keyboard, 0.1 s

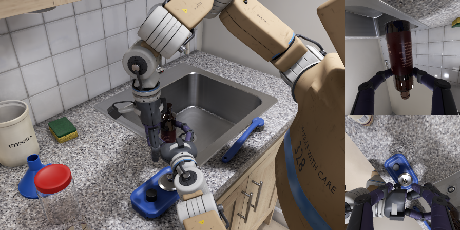R -44 498 580, 5 100 0, -24 1 97, 39, tips 0 -28 146, 0 27 147. L -7 518 700, -22 2 97, -97 -6 -22, 36, tips 0 27 145, 0 -26 146. Camera 832, 0 57 82, 100 -1 0

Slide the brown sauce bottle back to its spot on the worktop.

R> d3 r9 w8 k1 e6 j1 x1 L> x15
